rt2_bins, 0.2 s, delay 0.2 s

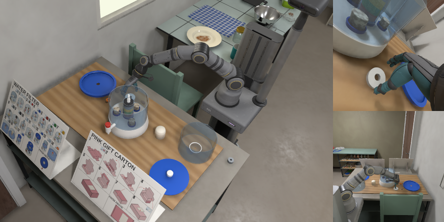R 402 -460 60, 0 0 -100, 94 -34 0, 71, tips 13 -3 105, 20 81 106, 6 81 106. Base. Camera 1317 350 1317, -57 -34 -75, -61 78 11

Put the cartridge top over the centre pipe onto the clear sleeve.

0 127 129 122 128 128 128 28 128 128 128 128 128 128 128 128 128 128 128 128
